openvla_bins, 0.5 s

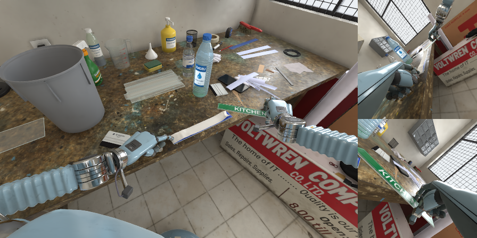R 408 -17 714, 20 49 85, 25 -87 44, 52, tips 16 55 128, 26 123 128, 7 124 127, -9 64 72, -21 61 63. L -86 121 587, 9 55 83, -59 70 -40, 0, tips 34 -119 86, 32 -167 127, 6 -62 69, -10 -58 63, -22 -58 57. Head 17 49. Camera 1435, 0 -66 -75

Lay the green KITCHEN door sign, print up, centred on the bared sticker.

128 128 127 128 128 128 57 128 132 128 127 122 128 127 123 128 128 127 128 128 128 128 128 128 128 128 128 128 1 128 128 128 129 128 129 128 128 128 128 128 128 128 128 128 128 128
